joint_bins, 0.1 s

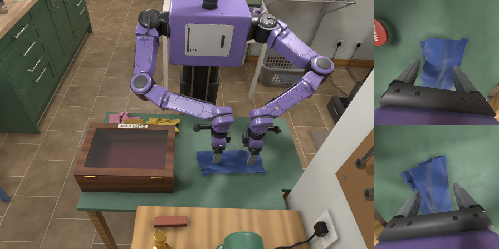R joints 62 8 103 78 -82 -113 13, 489 39 51, 0 0 -100, -100 1 0, 80. L joints 74 46 89 101 -75 -94 -6, 490 180 50, 0 -1 -100, 100 0 0, 81. Torso joints 834. Base. Camera 1150 -117 931, -68 3 -73, 0 100 4

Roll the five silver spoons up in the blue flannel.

128 134 128 134 130 127 129 218 128 133 129 130 129 127 125 219 128 128 128 128
